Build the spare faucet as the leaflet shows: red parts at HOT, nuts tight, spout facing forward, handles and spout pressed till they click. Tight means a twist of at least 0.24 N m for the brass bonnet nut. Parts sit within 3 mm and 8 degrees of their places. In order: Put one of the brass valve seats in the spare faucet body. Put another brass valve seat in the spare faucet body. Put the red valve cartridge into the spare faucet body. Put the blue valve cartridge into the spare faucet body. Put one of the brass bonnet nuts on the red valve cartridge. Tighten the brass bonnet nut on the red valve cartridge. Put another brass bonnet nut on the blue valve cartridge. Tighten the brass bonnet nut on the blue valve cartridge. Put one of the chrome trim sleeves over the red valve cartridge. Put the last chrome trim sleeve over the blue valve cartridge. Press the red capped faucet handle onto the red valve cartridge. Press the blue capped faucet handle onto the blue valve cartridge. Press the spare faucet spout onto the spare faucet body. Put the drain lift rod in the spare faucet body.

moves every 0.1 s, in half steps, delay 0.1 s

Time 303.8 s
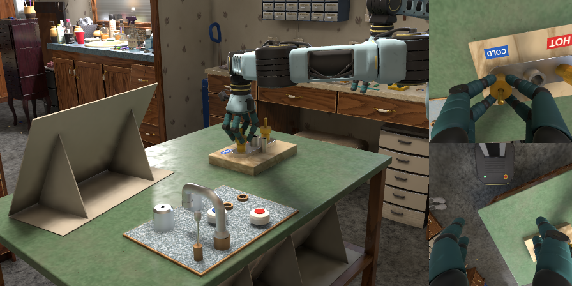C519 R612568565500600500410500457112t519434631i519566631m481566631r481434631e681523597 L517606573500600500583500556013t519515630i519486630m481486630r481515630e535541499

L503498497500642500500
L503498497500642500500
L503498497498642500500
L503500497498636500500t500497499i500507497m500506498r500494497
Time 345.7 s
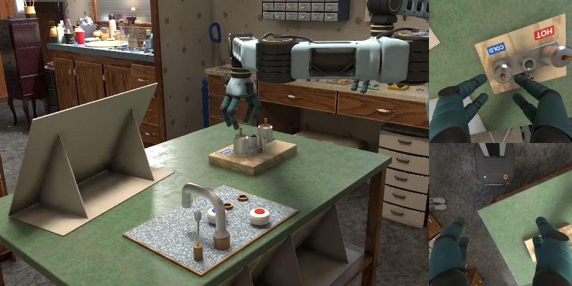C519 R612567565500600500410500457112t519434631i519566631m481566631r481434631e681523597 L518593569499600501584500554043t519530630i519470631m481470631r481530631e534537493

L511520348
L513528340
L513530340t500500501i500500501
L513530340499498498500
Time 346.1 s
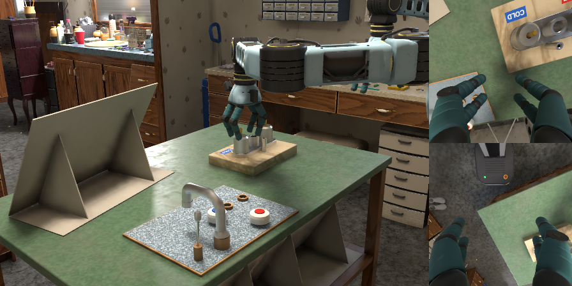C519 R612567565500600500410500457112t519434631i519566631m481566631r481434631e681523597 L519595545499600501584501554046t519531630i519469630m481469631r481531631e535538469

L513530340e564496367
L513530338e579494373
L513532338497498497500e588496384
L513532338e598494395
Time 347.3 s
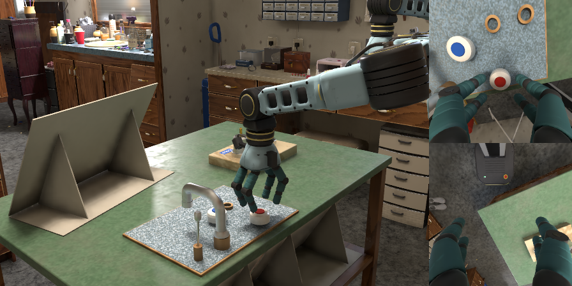C519 R612568565500600500410500457112t519434631i519566631m481566631r481434631e681523597 L523613479500600500583500556046t519531631i519469631m481469631r481532631e571535423

L504500499
hold
hold
hold
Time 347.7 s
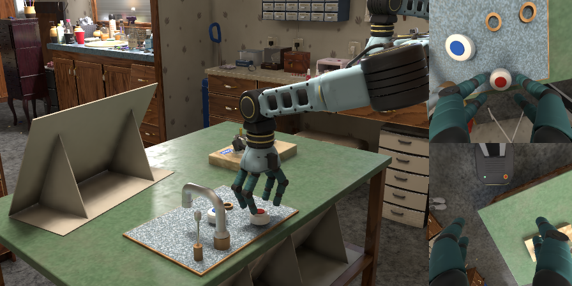C519 R612567565500600500410500457112t519434631i519566631m481566631r481434631e681523597 L523613479500600500583500556046t519531631i519469631m481469631r481532631e571535423

L502516500
L502534500
L502542500
L504538501t500494500i500506500m500505501r500495501
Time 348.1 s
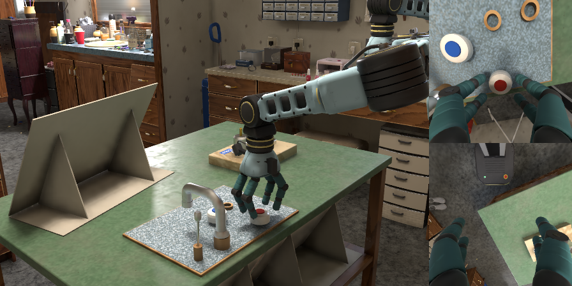C519 R612567565500600500410500457112t519434631i519566631m481566631r481434631e681523597 L523617479500600500583500556046t519531631i519469631m481469631r481532631e570535424

L502524499t500488500i500512500m500511501r500488501
L502510499t500487500i500513500m500512500r500488500
Lt500494500i500506500m500507500r500493500
Lt500499499i500501499m500501499
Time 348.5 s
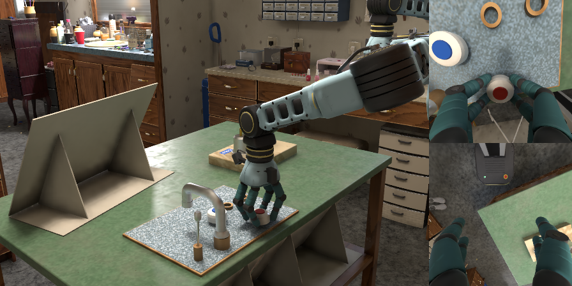C519 R612567565500600500410500457112t519434631i519566631m481566631r481434631e681523597 L523621479500600500583500556027t519521632i519478632m481477632r481522632e568535425

Lt500491497i500514495m500513496r500487496
Lt500483493i500526489m500525490r500476490
Lt500478490i500533484m500534484r500468484
L504494501
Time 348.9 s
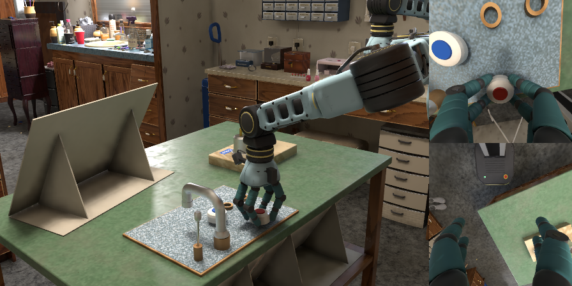C519 R612567565500600500410500457112t519434631i519566631m481566631r481434631e681523597 L523621479500600500583500556023t519519630i519480631m481479631r481520631e568535425

L505474512t499480492i500532484m500531485
L507452529t499487496i500524490m500523491r500478491e495500503
L510440566e473508518
L516440603t499486495i500525489m500524490r500477490e446512536
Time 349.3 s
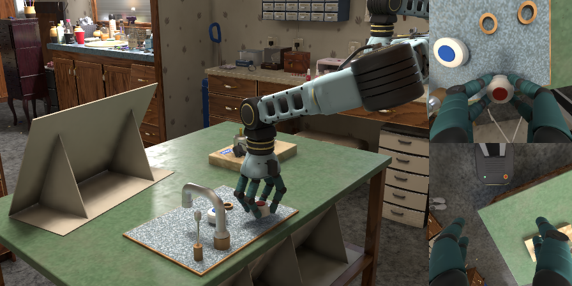C519 R612567565500600500410500457112t519434631i519566631m481566631r481434631e681523597 L523616482500600500583500556022t520518630i519480631m481479631r481520631e568535425

L519448630t499483493i500528487m500527488r500474488e422516559
L520456643500502500500t499481492i500530485m500530486r500471486e407514576
L521462647t499480492i500532484m500531485r500470485
L523464650t499483493i500528487m500528487r500473487
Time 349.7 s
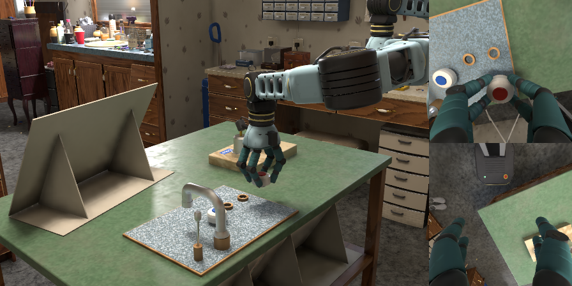C519 R612568565500600500410500457112t519434631i519566631m481566631r481434631e681523597 L526607508500600500583500556022t520518630i519480631m481480631r481520631e552537438

L525466648t499482493i500530486m500530486r500471486
L525466648t499481492i500531484m500531485r500470485
L523464648
L523464648
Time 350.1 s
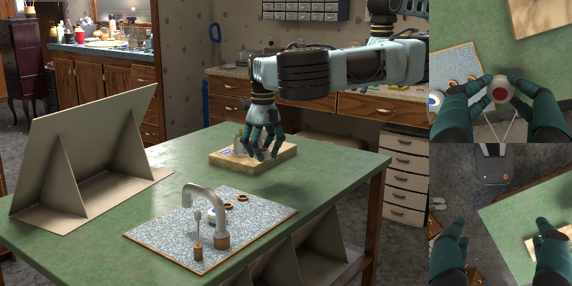C519 R612567565500600500410500457112t519434631i519566631m481566631r481434631e681523597 L530602532500600499583500556022t520518630i519480631m481480631r481520631e541538453

L523466648
Re498502500 L523466648e480492646
L523466648
L523464648
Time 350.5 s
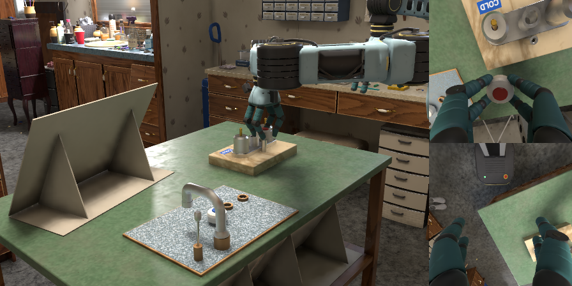C519 R612567565500600500410500457112t519434631i519566631m481566631r481434631e681523597 L533596558501600499583500556022t520518630i519480631m481480631r481520631e534538479

L523464648
L522466645501502502500
L519478632
L517490613
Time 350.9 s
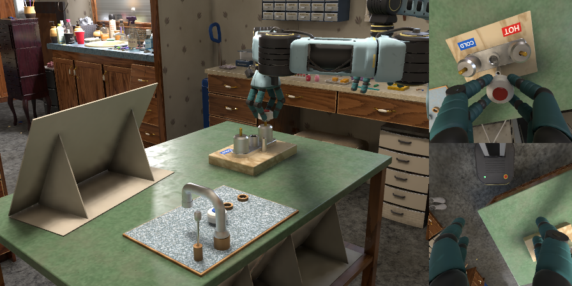C519 R612567565500600500410500457112t519434631i519566631m481566631r481434631e681523597 L537590587501600498583500555022t520518630i519480631m481480631r481520631e539535511

L512506577
L507516545
L501516519
hold
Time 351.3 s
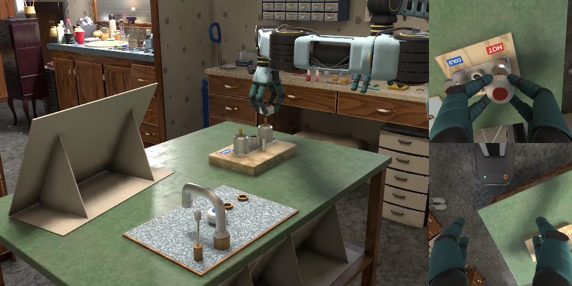C519 R612567565500600500410500457112t519434631i519566631m481566631r481434631e681523597 L539591598501600498584500555022t520518630i519480631m481480631r481520631e544536521

Lt499483494i501528487m501528487r501473488
Lt499487496i501523491m501522491r501478491
L502498499502500500500i501523491m501522491r501478491
Li501523491m501522491r501478491
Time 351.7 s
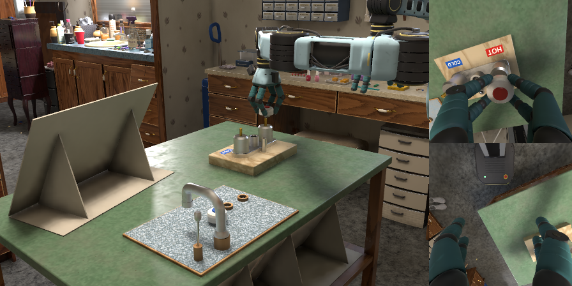C519 R612567565500600500410500457112t519434631i519566631m481566631r481434631e681523597 L539592599500600499584500555022t519519630i519480631m481480631r481520631e545536522

Li501523491m501523491r501478491
Lt499486495i501524490m501524490r501477490
L500502500t499485494i501525489m501524489r501476489
L498506500t499483494i501528488m501527488r501473488
L500510500t499482493i501529486m501529486r501471486
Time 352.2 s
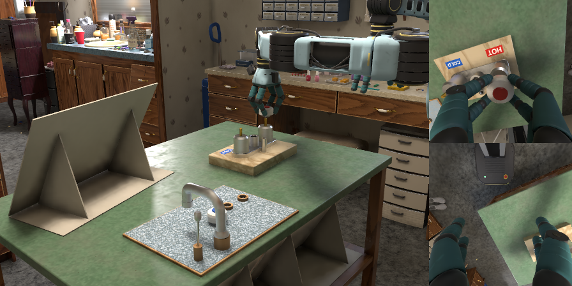C519 R612567565500600500410500457112t519434631i519566631m481566631r481434631e681523597 L538592599500600500584500555022t519519630i519480631m481480631r481520631e544537522

L500512498i501530486m501529486r501471486
L502512499i501530486m501530486r501471486
L502512499i501530486m501529486r501471486
L502512499i501530486m501529486r501471486
